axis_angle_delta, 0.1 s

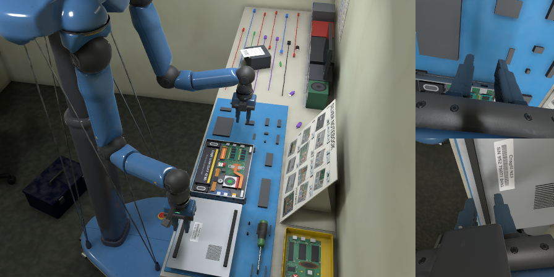R 356 -373 90, 0 0 -100, 100 -1 0, 29. L 477 216 90, 0 0 -100, 100 0 0, 32. Base. Camera 624 -1194 1259, -15 73 -67, 98 20 -1

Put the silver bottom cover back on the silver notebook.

right position: -0.5 -3.1 -0.2; rotation: -0.97 0.24 0.09 0.5
base: 0.0 0.0 0.0
